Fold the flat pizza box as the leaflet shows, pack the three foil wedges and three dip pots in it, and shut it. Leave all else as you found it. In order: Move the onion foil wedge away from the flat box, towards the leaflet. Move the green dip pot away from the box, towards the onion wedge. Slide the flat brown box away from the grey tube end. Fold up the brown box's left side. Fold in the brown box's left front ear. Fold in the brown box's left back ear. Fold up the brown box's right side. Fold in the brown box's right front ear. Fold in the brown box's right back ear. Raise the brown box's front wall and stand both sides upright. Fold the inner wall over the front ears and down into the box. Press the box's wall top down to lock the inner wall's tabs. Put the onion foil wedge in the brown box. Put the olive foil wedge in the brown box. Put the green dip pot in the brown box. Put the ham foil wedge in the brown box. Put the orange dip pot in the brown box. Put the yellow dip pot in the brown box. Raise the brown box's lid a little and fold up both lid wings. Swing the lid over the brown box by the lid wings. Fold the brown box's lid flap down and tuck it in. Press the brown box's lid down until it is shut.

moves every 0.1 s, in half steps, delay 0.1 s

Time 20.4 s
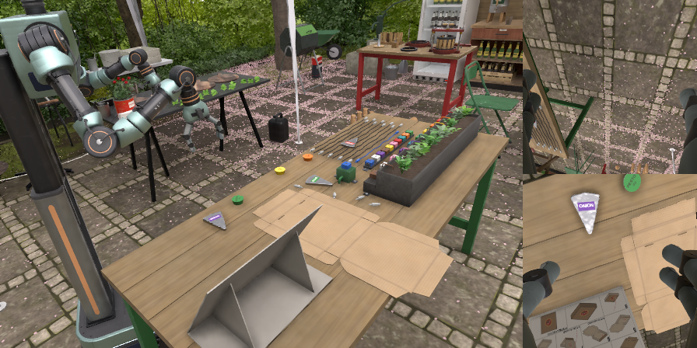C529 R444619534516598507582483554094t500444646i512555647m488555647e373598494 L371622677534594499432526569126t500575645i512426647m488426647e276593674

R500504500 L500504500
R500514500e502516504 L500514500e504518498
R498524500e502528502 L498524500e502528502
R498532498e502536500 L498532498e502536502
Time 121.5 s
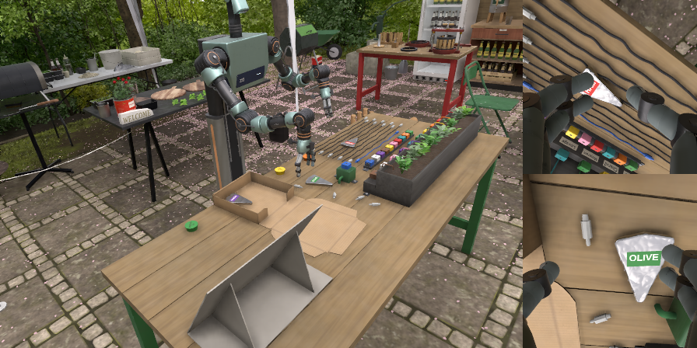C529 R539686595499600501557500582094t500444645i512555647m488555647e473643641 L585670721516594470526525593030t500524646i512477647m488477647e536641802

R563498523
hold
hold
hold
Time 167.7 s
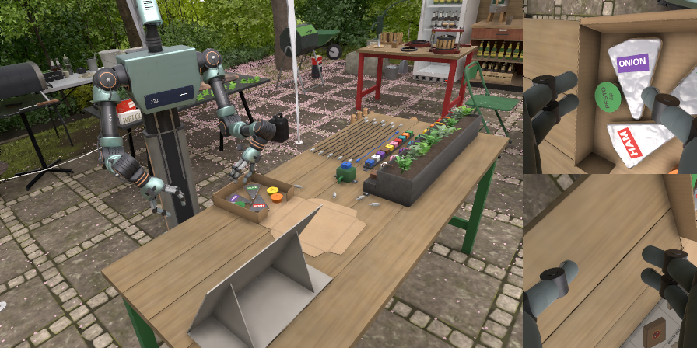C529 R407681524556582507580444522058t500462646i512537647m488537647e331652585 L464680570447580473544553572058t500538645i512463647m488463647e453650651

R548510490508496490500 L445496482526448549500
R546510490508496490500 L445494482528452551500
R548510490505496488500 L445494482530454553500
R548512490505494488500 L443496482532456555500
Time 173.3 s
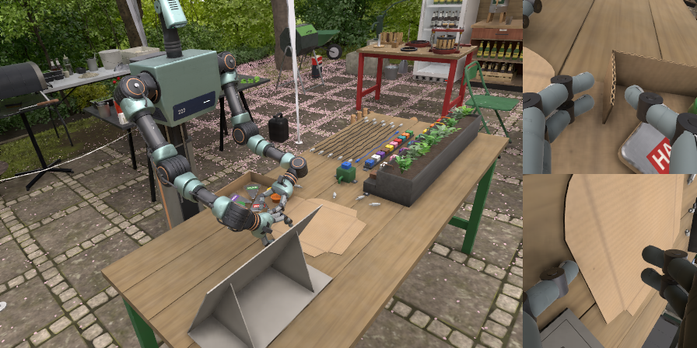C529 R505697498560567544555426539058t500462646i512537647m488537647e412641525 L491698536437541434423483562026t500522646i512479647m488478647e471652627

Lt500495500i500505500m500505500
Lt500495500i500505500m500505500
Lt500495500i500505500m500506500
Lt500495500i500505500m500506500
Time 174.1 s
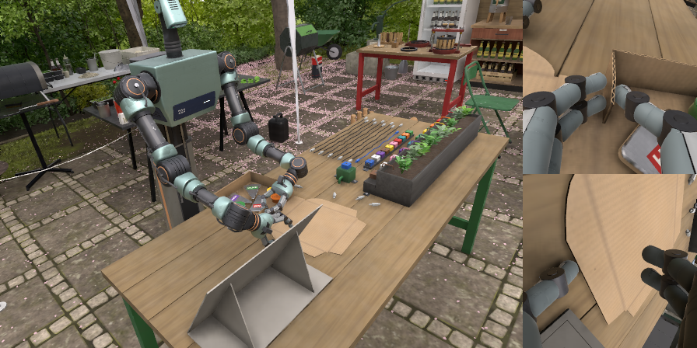C529 R505697498560567544555426539058t500462646i512537647m488537647e412641525 L491698536437541434423483562004t500511646i512490647m488490647e471652627

Lt500500499i500506500m500501500
Lt500494497i500503498m500506497
Lt500486493i500508495m500512494
Lt500478488i500512492m500517491
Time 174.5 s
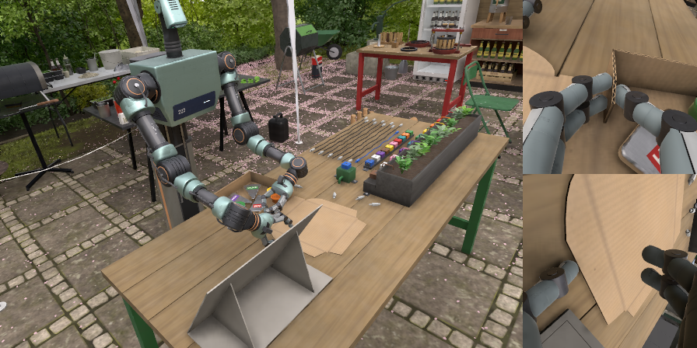C529 R505697498560567544555426539058t500462646i512537647m488537647e412641525 L491698536437541434423483562000t500510646i512494647m488492647e471652627

Li500512493m500517491
Li500512494m500518491
L500494502
L498484502502500500500
L498472502
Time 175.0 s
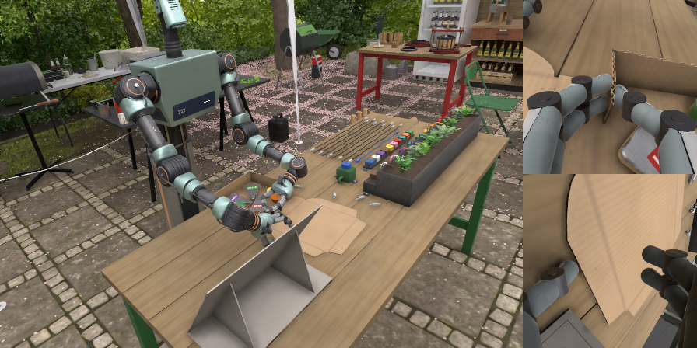C529 R505697498560567544555426539058t500462646i512537647m488537647e412641525 L491697536437542434423483562000t500508645i512495645m488492647e471652627

L498466502
R502498508 L498468502
R517498527498500498500 L498478502
R528496541498500496500 L498492502500502502500
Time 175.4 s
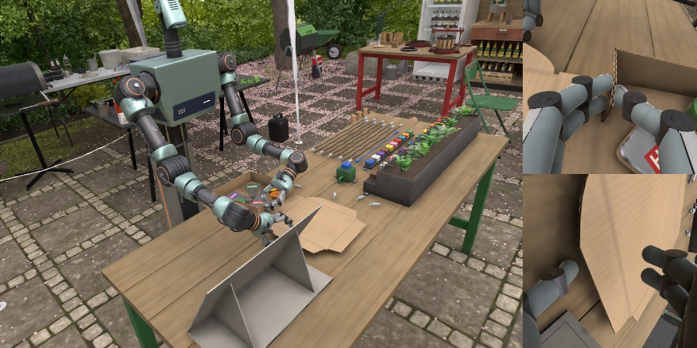C529 R506697499560567544554426539058t500462646i512537647m488537647e412641525 L491692536438542434423483562000t500508645i512496645m488491647e469652627

R519488531496502494500 L500510502
R505484516494500494500 L500522502i500510495m500520490
R496478508492498492500t500501500 L498528502
R494472506487492489500 L498526502
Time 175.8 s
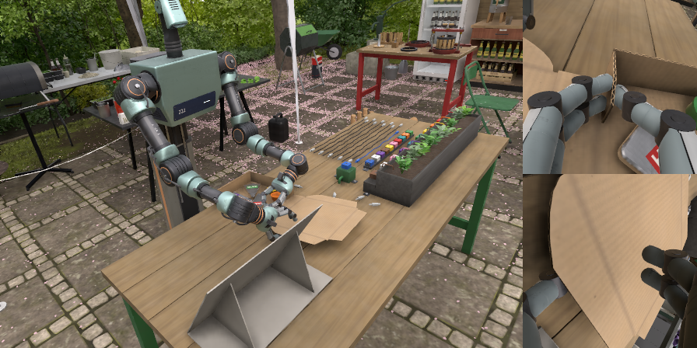C529 R510696504562566542552425541059t500461646i512537647m488537647e412644530 L491694536437542435424482563000t500508645i512495645m488491647e470652627

R498458504473478483500 L498516502
R502446502459466478500t500502500
R504442502453460474500
R500446502449458474500t500503500 L496500502
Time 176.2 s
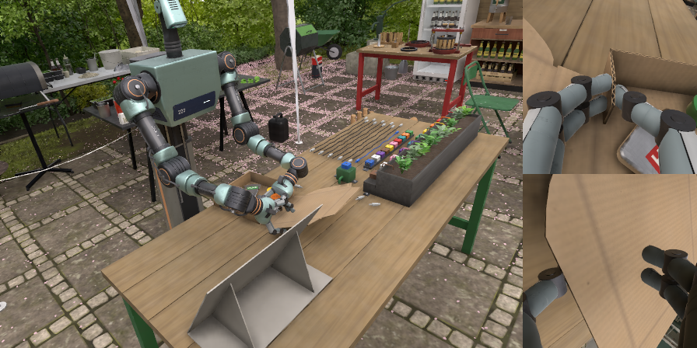C529 R509686504564567537531433567060t500460646i512537647m488537647e410646533 L491698536437542435424482562000t500508645i512495645m488492647e472651627

R498454502449462476500t500504500
R500468500455468478500
R506502494471478485500
R514534489486490495500t500503499
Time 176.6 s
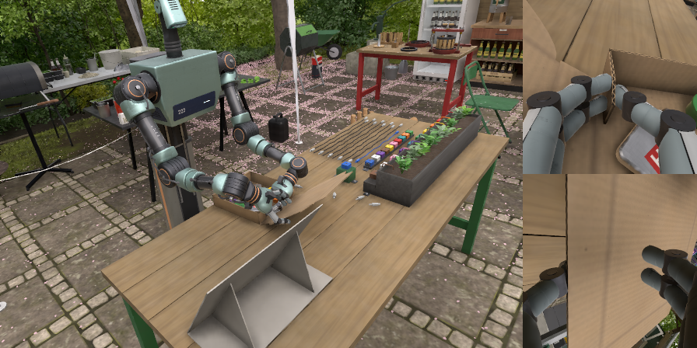C529 R510678504566568531501458591059t500461646i512537647m488537647e409648535 L491698536437542435424482562000t500508645i512495645m488492646e471651627

R521550485
R519550485
R510532492
hold
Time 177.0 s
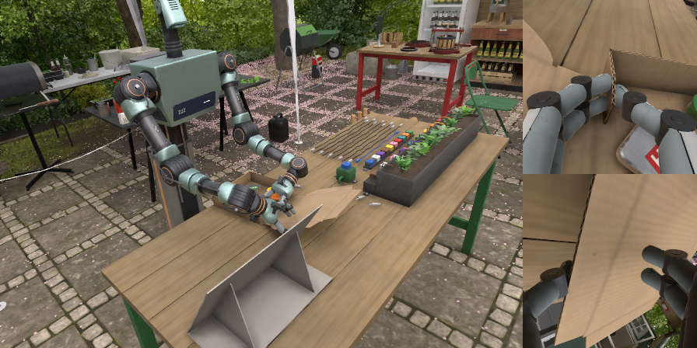C529 R514689500566568530498461592057t500463645i512537647m488537647e413645533 L491698536437542435424482562000t500508645i512495645m488492646e471651627

Rt500501500
hold
hold
R500496504t500499501i500501500m500501500 L498496500500498500500t500482490i500510496m500517492
R502494508500498500500t500491501i500508500m500508500 L498492500t500491496i500504498m500508497
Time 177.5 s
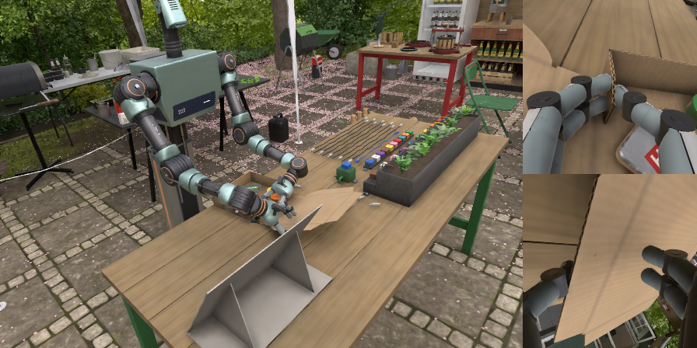C529 R514689500566569530498461592057t500463645i512537647m488537647e413645532 L491698536437542435424482562000t500508645i512495645m488492646e471651627

R502494510t500490500 L498490500500498500500t500501500i500499500m500499500
R502494510t500490500 L498488500t500502500i500498500m500498500
L498486500500498500500t500503500i500497500m500497500
R500496506502498500500t500497500 L500480500t500503500i500496500m500497500
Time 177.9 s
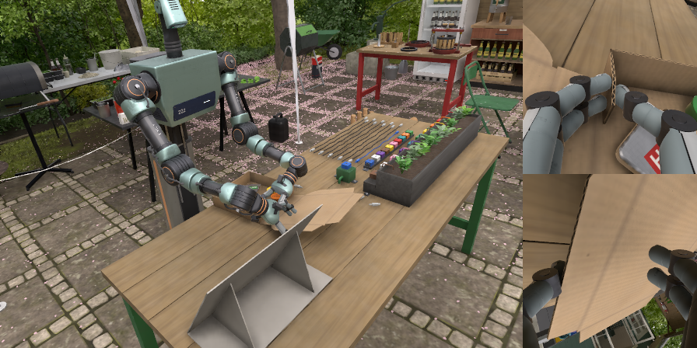C529 R515689501566569531497461592074t500453646i512544647m488544647e414645533 L491697536438542434423482561001t500510645i512493645m488490647e470652627

R500496504 L504458502498502496500t500510500i500490501m500491500
R500496504t500501500 L512440505493506488500t500517500i500482501m500483500
Rt500502500 L531444513487518471500t500524500i500475501m500477500
Rt500503500 L551460520478532453500t500527500i500471501m500473500
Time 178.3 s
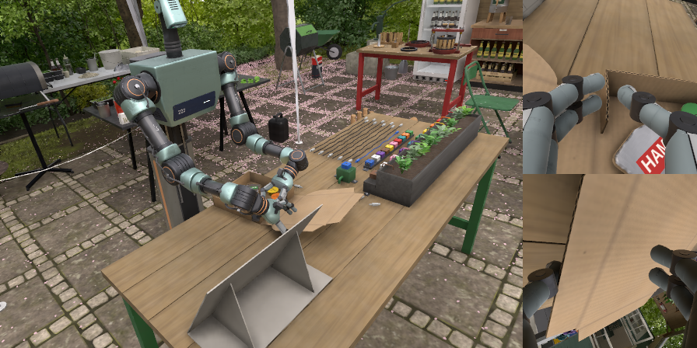C529 R515689502566568532496460592078t500449646i512545647m488545647e414644533 L493688536439543434423487563018t500519645i512484646m488482647e469652628

Rt500504500 L563468523474538443500t500520500i500478500m500479500
Rt500505500 L565472525473538441500
L565472525473538441500
Rt500504500 L563474525473540441500
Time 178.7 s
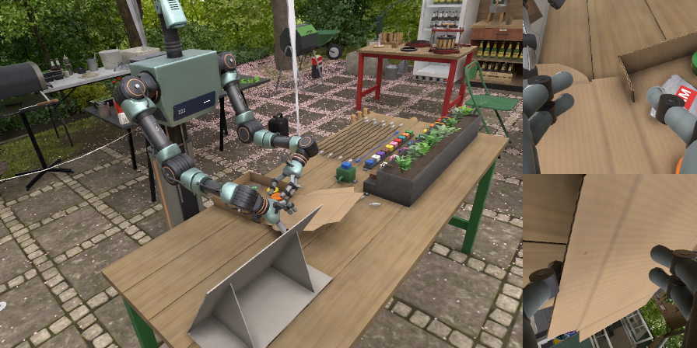C529 R515689502566568532496460592076t500451645i512545647m488545647e414644533 L506681541442555440445528579070t500545646i512457647m488457647e478649627

L563478525473540439500
Rt500503500 L561482525473538439500
Rt500503500 L563486527471540437500
L563490525471540439500
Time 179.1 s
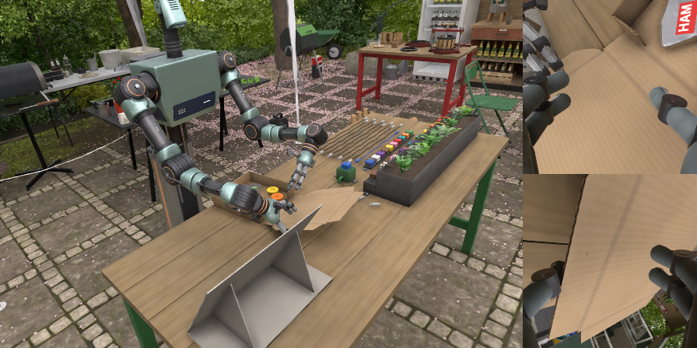C529 R515689502566568532496460592074t500453645i512545647m488545647e414644533 L520677546453567443490560579074t500546646i512455647m488455647e486647629

L563496525471540439500
L563502527473538439500
L563506527473540437500
L561506527473540439500
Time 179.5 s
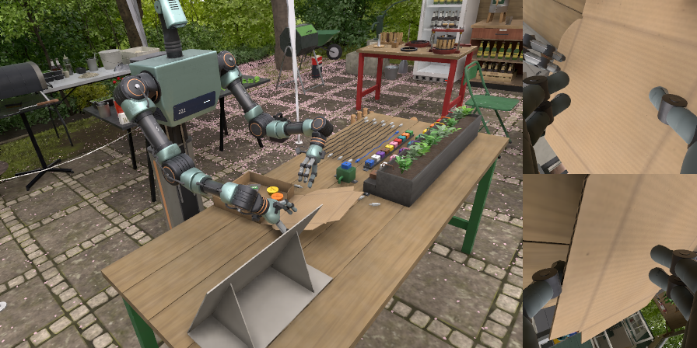C529 R515689502566568532496460592073t500454645i512545647m488545647e414644533 L535677551468573440542568560074t500546646i512455647m488455647e491646634

L561508527471538439500
Rt500501500 L561512525473536441500
L553528518480528455500
L542540508487518473500
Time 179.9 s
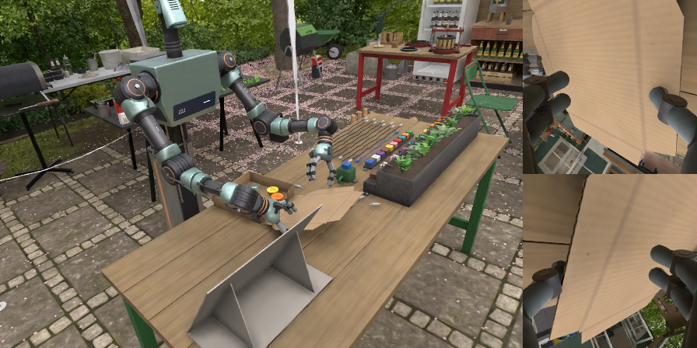C529 R515689502566568532496460592073t500454645i512545647m488545647e414644533 L550679556482571432582549529074t500546646i512455647m488455647e495645641

L524530503493508486500
L506508500
L496498500500500498500
hold
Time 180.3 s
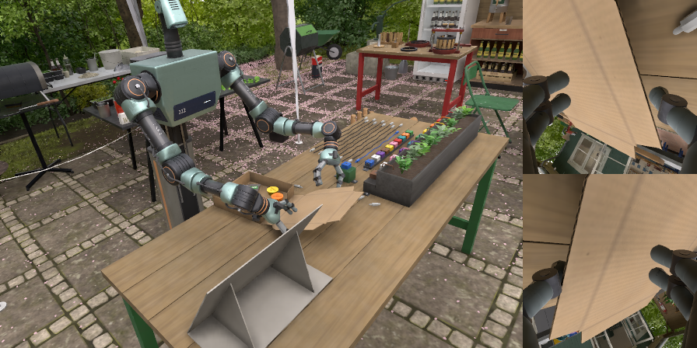C529 R515689502566568532496460592073t500454645i512545647m488545647e414644533 L556685557485568429590540519074t500546646i512455647m488455647e497643641

hold
Rt500501500
hold
L498496500
Rt500501500
Rt500501500 L496496500
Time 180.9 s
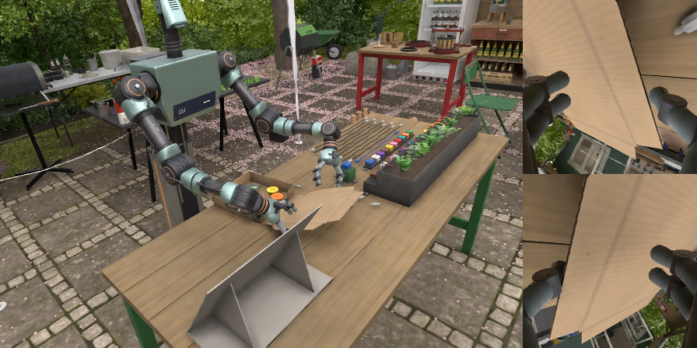C529 R515689502566568532496460592073t500454645i512545647m488545647e414644533 L556685557485568429590539519074t500546646i512455647m488455647e497644641

Rt500500499
Rt500499500
R496496498t500500501 L496498498 B500501500
R492496494t500500501 L492498494 B501503501
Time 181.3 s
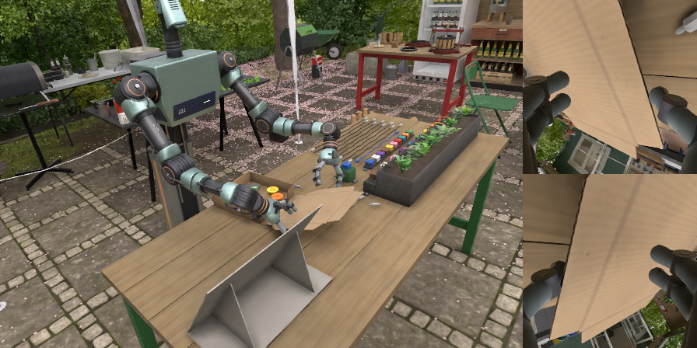C529 R515689502566568532496460592074t500453645i512545647m488545647e414644533 L556685557485568429590539519074t500546646i512455647m488455647e497644641

R485496489t500501500 L487498489 B501507501
R479498487 L483498485500502500500 B502510502
R477498485 L479498483 B502512502
R477498483 L479498483 B503512502
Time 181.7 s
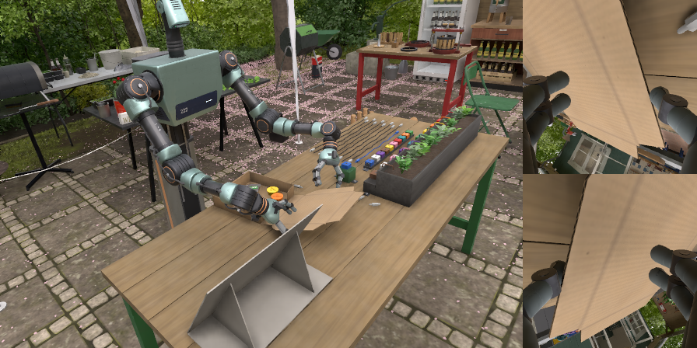C529 R515688502566568532496460592075t500453646i512545647m488545647e414645534 L556685557485569429590539518074t500546646i512455647m488455647e497644642

R479498483500502500500 L479498483 B503512502
R479498485t500502500 L481496483 B502510502
R483498489 L485498487 B501508501
R490496494 L490498494
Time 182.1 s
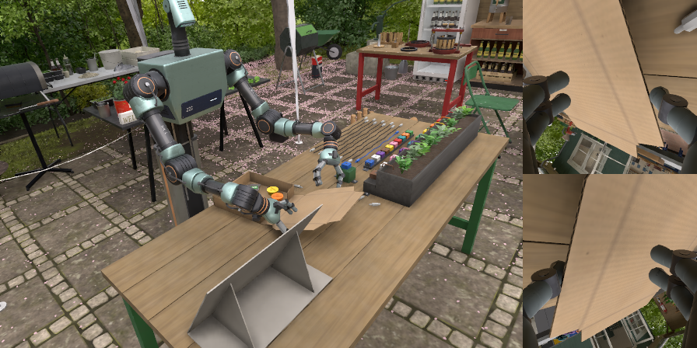C529 R515689502566568532497460592074t500453645i512545647m488545647e416646535 L556685557485568429590539519074t500546646i512455647m488455647e498646643

hold
L496496500
hold
hold
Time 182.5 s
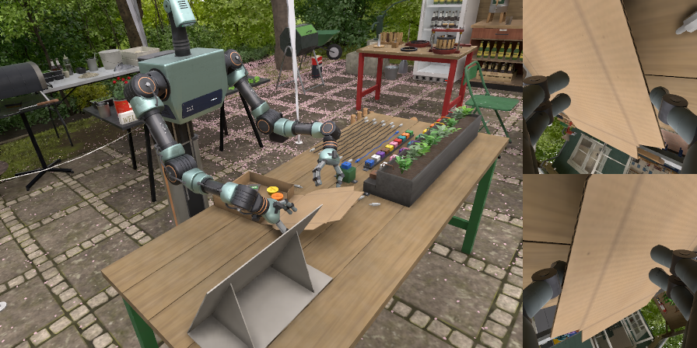C529 R515689502566568532496460592074t500454645i512545647m488545647e416646535 L556685557485568429590539519074t500546646i512455647m488455647e498646644

hold
L504514502500498500500
L508528500
L495520486500500498500
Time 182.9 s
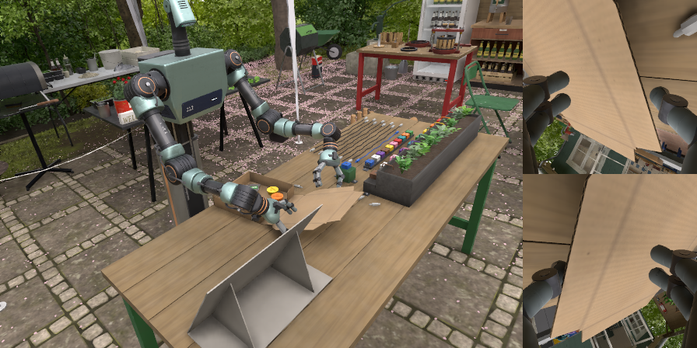C529 R515689502566568532496460592074t500454645i512545647m488545647e416646535 L556686557485569429590539519074t500547646i512455647m488455647e498646643

R498500502496498500500 L481508477502502494500
R494506502476486499500 L479506487507512476500
R490514502454476500500 L486510503512522457500
R490518502444472500500 L493514512516526449500
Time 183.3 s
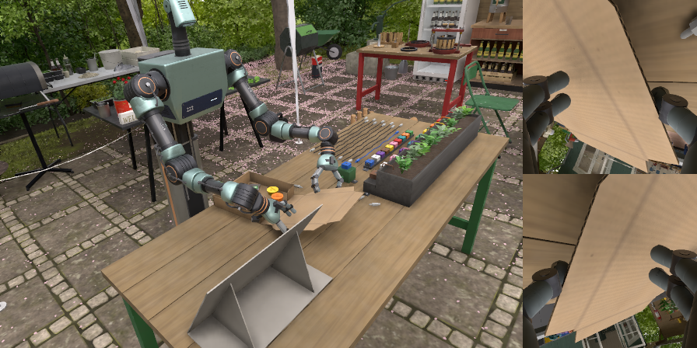C529 R514690502563572528490472595073t500454645i512545647m488545647e416646536 L554691554490573432595527515074t500546646i512455647m488455647e496647641

R490516504444472498500 L493514514516524449500
R490510506455486488500t500500501 L490508510502512456500
R490500510471500475500t500501500 L488502507484500463500
R493498514475504471500t500501500 L484498505478496465500
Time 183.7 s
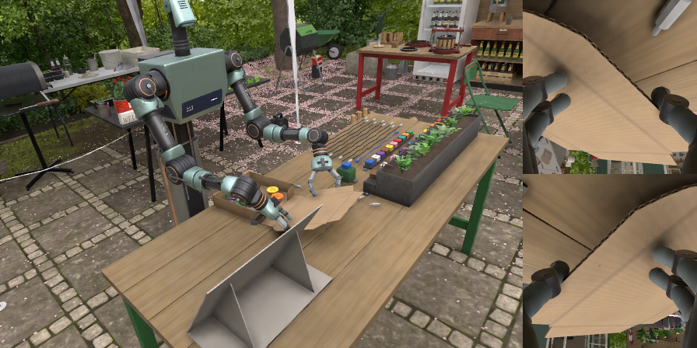C529 R513693502565576510476508597076t500453646i512546646m488545647e413650545 L553693556508576435600492503077t500548646i512453646m488455647e486651642

R497496516475504469500 L484498501481494467500t500498500
R503496518477502469500t500503500i500499501 L484498493479496469500t500497500i500502501
R507498518479502471500 L485500487479498471500t500495500
R509502512487502481500t500506500 L491502488485498481500t500493500i500501502
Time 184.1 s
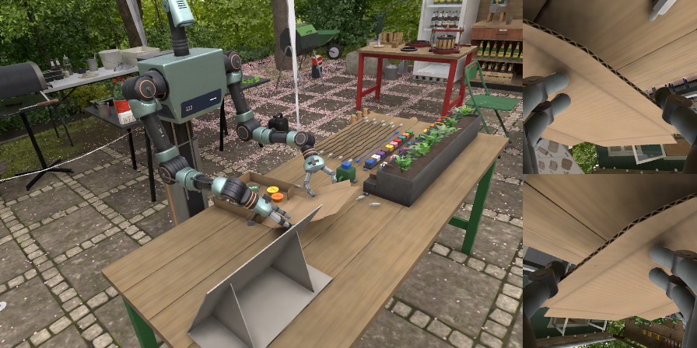C529 R511691505579562497481529594078t500449646i512544645m488545647e404656554 L550691557524561425596472508079t500552645i512455645m488455647e475656649

Rt500508500 Lt500493500i500504502m500502500
Rt500509500i500501502 Lt500490500i500507501m500505499
Rt500510500 Lt500486500i500509501m500508500
L498504494
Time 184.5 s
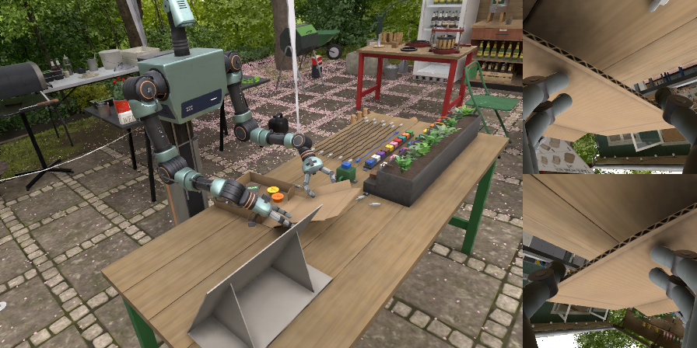C529 R512691505582557495482533593078t500450646i512545646m488545647e401657557 L550691556527557423594468509077t500551645i512456646m488457647e471657650

R504502508496502496500t500506500i500504502m500504500 L496504492498498494500t500488500m500503500
R507500514490504490500i500505502 L490502490493498486500t500492500i500504501m500498500
R507498520485504487500i500505501 L485498487491498482500t500498500i500497501m500492500
R507496524489502488500i500506501 L481496485493498486500t500501500i500493501m500490500
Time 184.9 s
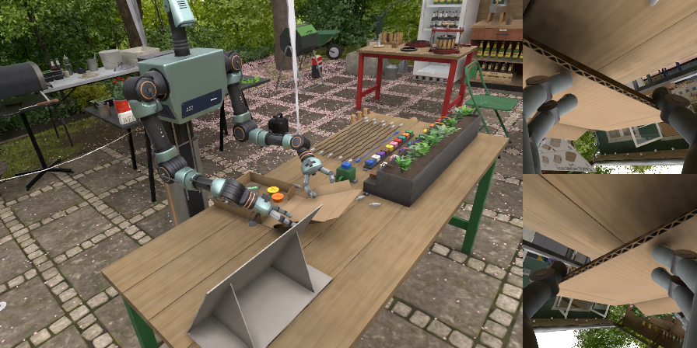C529 R513690506583555492484537592079t500451646i512546647m488548647e401657558 L549690555530554421592463510072t500549646i512459646m488461647e470658650

R509492524498500494500 L481492483496498496500i500491501
R511484524512498505500i500505500 L481482481503502514500i500490500
R511476524527496517500t500507500 L481476481507506530500i500492500
R511472522533494525500i500499499 L485472481512506538500t500493501i500497500
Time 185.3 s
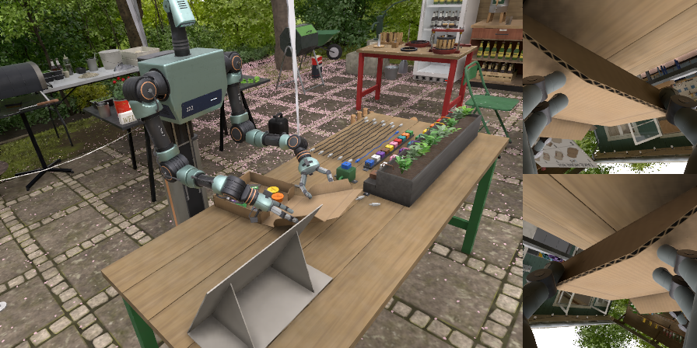C529 R514688510583555494484534593085t500448645i512551648m488549647e402657562 L546688552528555422594467510087t500555645i512451647m488452647e466658648

R511472520535492528500t500509500i500497499 L487472483516508541500t500491501i500501500
R513478515531492529500t500509500 L489474482518508539500t500490501
R513478513535496528500t500509500 L493474484516504541500t500488501
R512472509549512524500t500509500 L495472486508490554500t500487501
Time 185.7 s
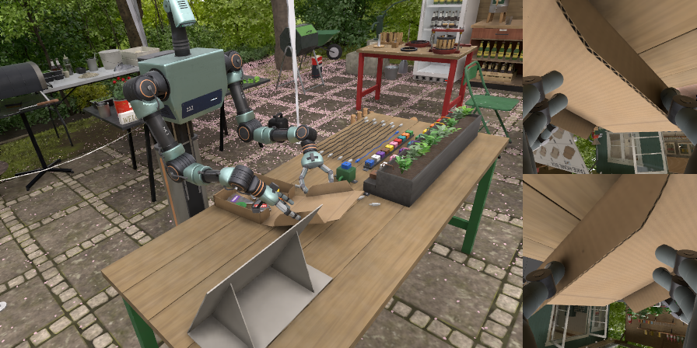C529 R516684513570570512477507597082t500449645i512549647m488549647e411654555 L544684550508570429600493505088t500556645i512450647m488452647e476655642

R510468504561526519500 L499468488501474564500t500487501i500501500
R510468502567534519500 L502468490499466568500t500487501
R510468500565538521500t500508501 L502470490499462568500t500487500
R512470497559544521500 L504470490503458564500t500488500
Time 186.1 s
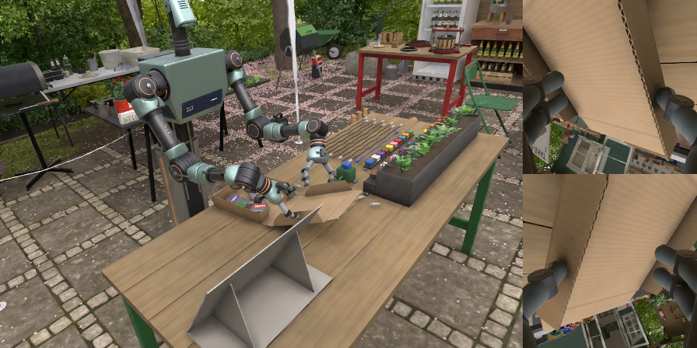C529 R518678513564571529500463593081t500451645i512549647m488549647e417649545 L545678548491571430590537525083t500551646i512451647m488452647e487650638

R512470495557548524500 L508468490505452562500
R512472493553550524500 L510470490507450558500
R512474491553552526500 L512470489509448558500t500490500
R508476490551552526500t500505500 L512474493509448558500
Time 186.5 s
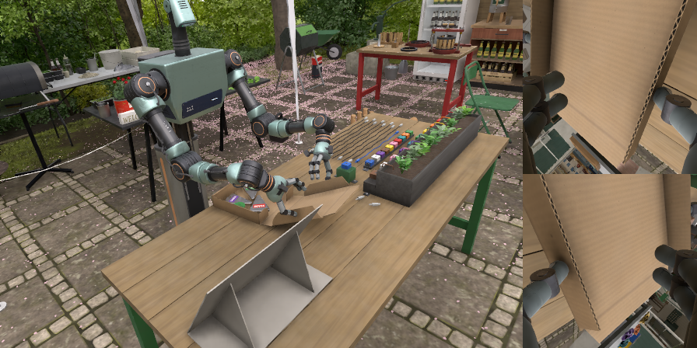C529 R520672510564570533539434565079t500452646i512549647m488549647e420645540 L548672547486570430552566555080t500549646i512451647m488452647e493647636

R503480488553554526500 L512478499509446558500
R501482488553554524500t500504500 L512480503508446556500
R497484486553554526500t500503501 L512480505509444558500t500493500
R493486486553554526500t500502501 L512482507507446558500t500494500
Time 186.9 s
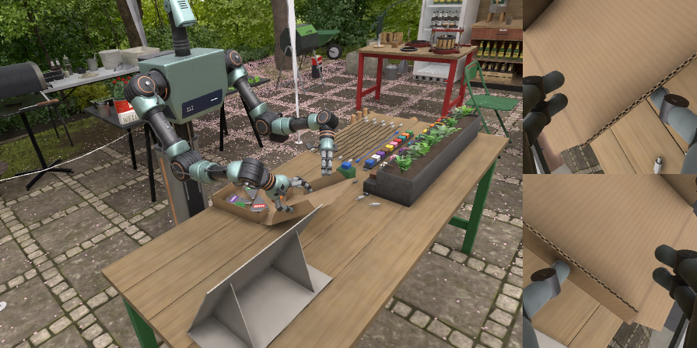C529 R521668507564570533569429517078t500453645i512549647m488549647e422643536 L551669547486570430498570571078t500547646i512451647m488452647e497644635

R489490488553554526500 L509486512507446558500t500495500
R484494491553554526500t500501500 L505490518509444558500
R480496493551554526500 L501492522509446558500t500496500
R474494497547552524500t500502500 L497490524506448554500
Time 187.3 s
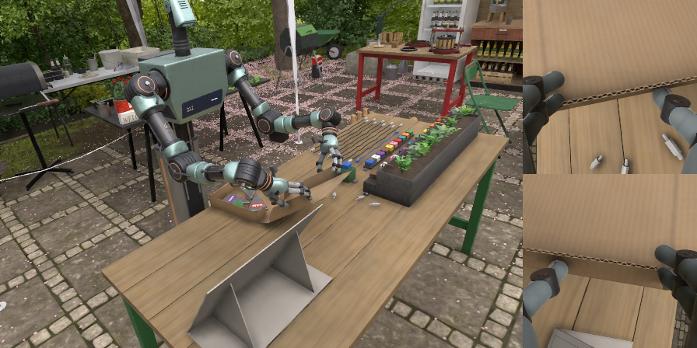C529 R518667503563570534577447465083t500451646i512549647m488553647e421642533 L554668551485570430445553565083t500550645i512451647m488448647e499644638

R468486507537546518500m500495500 L485482527506454542500
R457470526512526507500m500498500 L461466532503474514500t500496500
R446458546494506500500t500501500 L439454535502494494500t500499500
R438458559490486498500t500499500 L426458539504514490500t500503500
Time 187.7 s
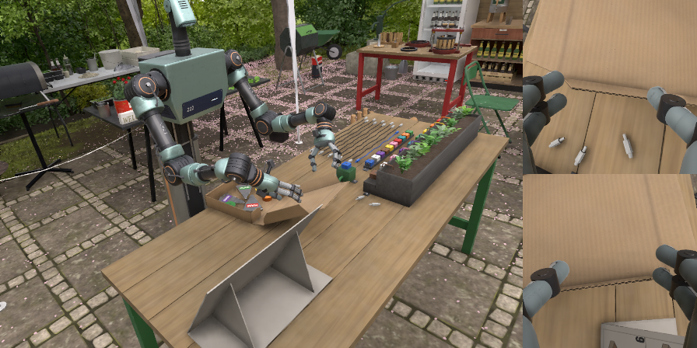C529 R510663506564571530570462439079t500453646i512549647m488549646e414646535 L549663558490571430422538550075t500544646i512451647m488451647e496647643

R437468561492470500500t500498500 L422468541502528494500t500505500
R437480563494460498500t500497500 L420478542500540494500t500505500
R437488565496454492500 L420488540496546494500t500504500
R433496567497454488500 L418496542490548494500
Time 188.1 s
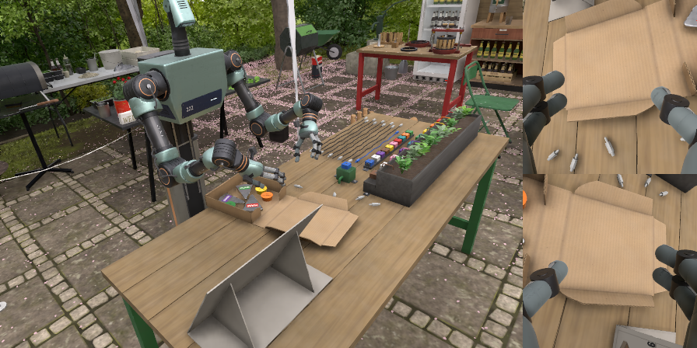C529 R497657520558572538580457459081t500451646i512549647m488549646e407651539 L532657567479572434438543566080t500548646i512451647m488451647e490651650

R429504567499454484500 L414504548484546493500
R431514563499458480500 L418514550482542493500
R438518553501466482500 L430518543484534497500
R465510530502482490500 L461510522490518500500
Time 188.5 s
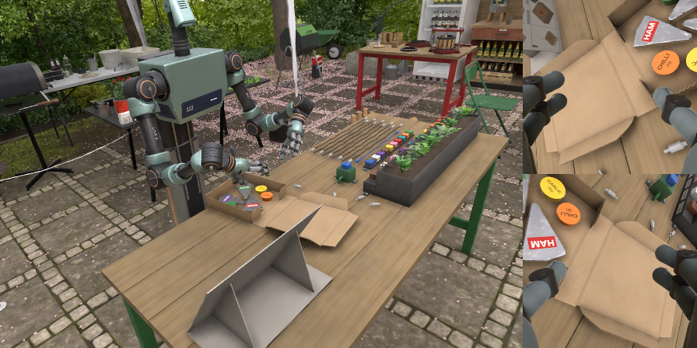C529 R482659534552566555583446487081t500450646i512549647m488549646e395655543 L514659577462566435465554576081t500550646i512451647m488451647e484655661

L488502507496506500500
R502500500
hold
hold
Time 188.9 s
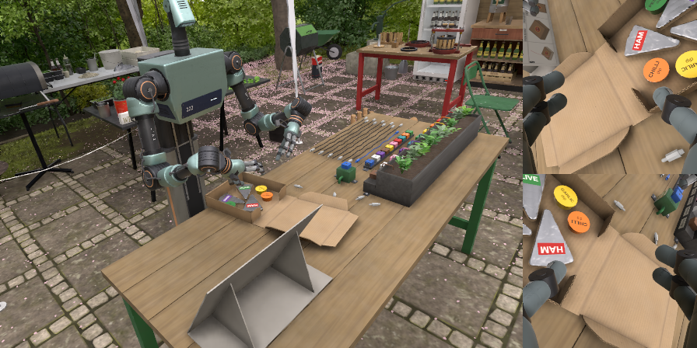C529 R480660537551564558582444491081t500450646i512549647m488549646e390655544 L511660578458564436469556576081t500550646i512451647m488451647e482655665

hold
R496498502
R496498500 L498500502
hold
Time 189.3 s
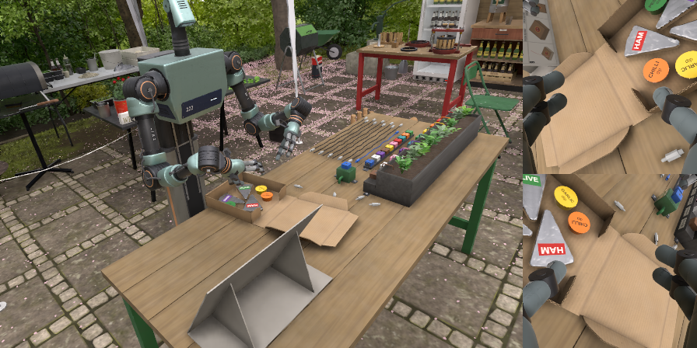C529 R479660537551564558582444491081t500450646i512549647m488549646e390655544 L511659579458564436469556576081t500550646i512451647m488451647e482655665

hold
R513514483477484485500 L521512487491514474500
R529528467455468472500 L547526472482530449500
R536534458446460466500 L556532464479536439500
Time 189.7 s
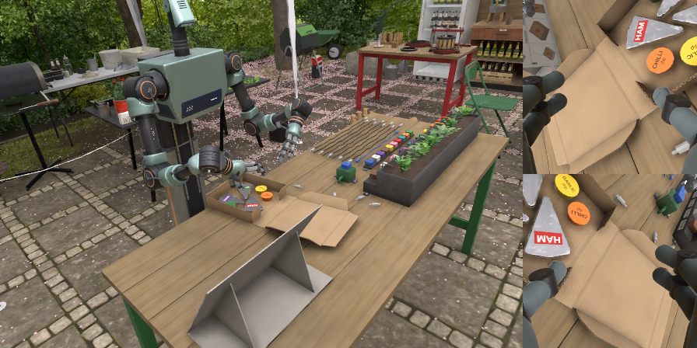C529 R481662534551567554578437504081t500450646i512549647m488549646e391655544 L514662577462566435482563575081t500550646i512451647m488451647e482655664

R536534458447460468500 L557534466481536439500
R534534458445460470500 L555534466483538437500
R532532461445458472500 L553532468485538437500
R530532461447458474500 L551530470487538438500
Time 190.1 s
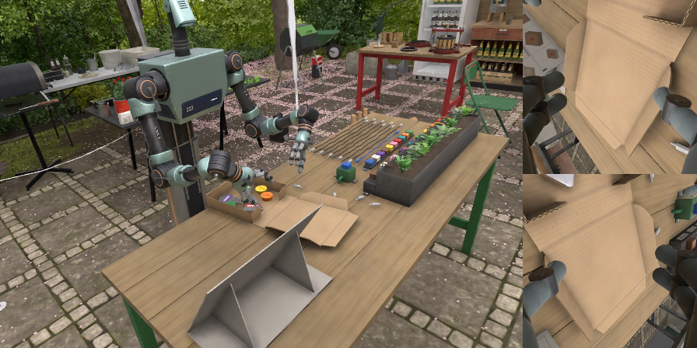C529 R489670524552575541554434552081t500450646i512549647m488549646e399655545 L527670568475571434534570563081t500550646i512451647m488451647e483655655

R532532461445456476500 L553530468489538438500
R534534460443454478500 L555532466491540436500
R534534460445454482500 L555532466495540436500
R534532458443454484500 L555532466497540436500
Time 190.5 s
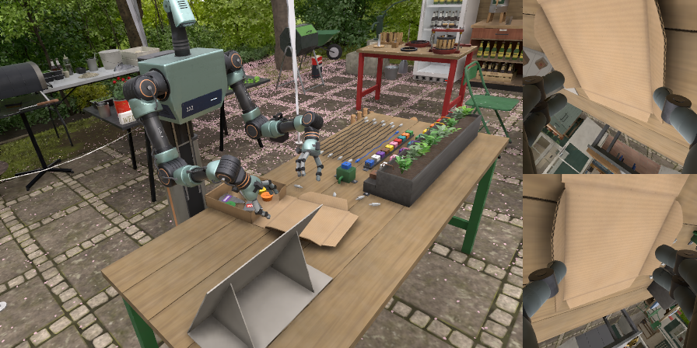C529 R497678515553580527521457588081t500450646i512549647m488549646e405654546 L539677561489574434577548541081t500550646i512451647m488451647e485653648

R534532458443452486500 L553532466499540438500
R532532461444452490500 L553532468503540438500
R530530465448456492500 L549528470503536442500
R519518479468472495500 L529518483502524464500
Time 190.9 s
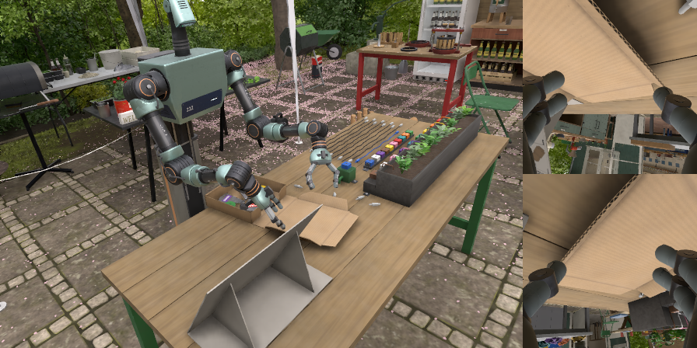C529 R504686505553584512484496599081t500450646i512549647m488549646e411652546 L552685553504576435599506513081t500550646i512451647m488451647e487651640

L510504496501508486500
R498498500498500498500
L496496502
hold
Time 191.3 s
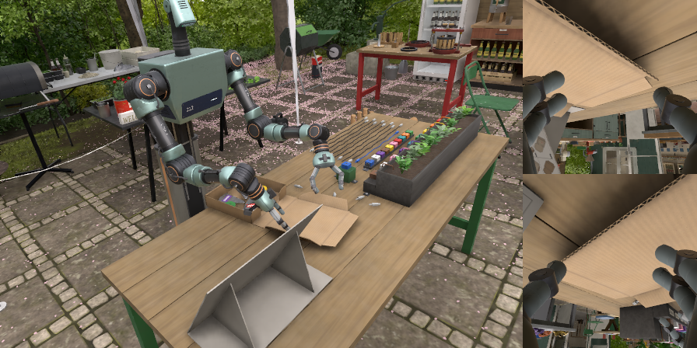C529 R506687503553584508476506597081t500450646i512549647m488549646e413651547 L555686551508576435600495506081t500550646i512451647m488451647e487650638

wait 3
R498498500 L498498500
hold
R500498500
hold
